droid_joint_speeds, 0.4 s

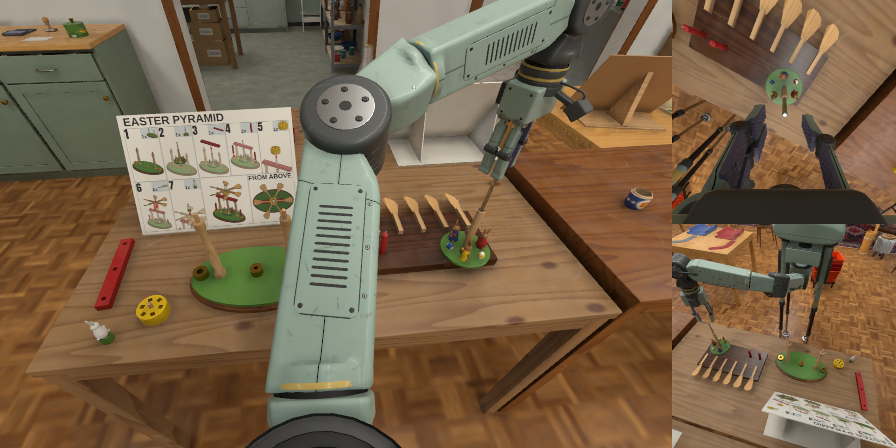R joints 3 114 86 64 70 104 79, 698 -369 276, 0 0 -100, 50 -87 0, 46. Torso joints 617. Base. Camera 238 -8 590, 72 -7 -69, -10 -99 0

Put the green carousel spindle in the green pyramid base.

[-0.09, -0.17, 0.07, 0.25, 0.09, -0.20, -0.10, 0.71, 0.000, 0.000, 0.000, 0.000]
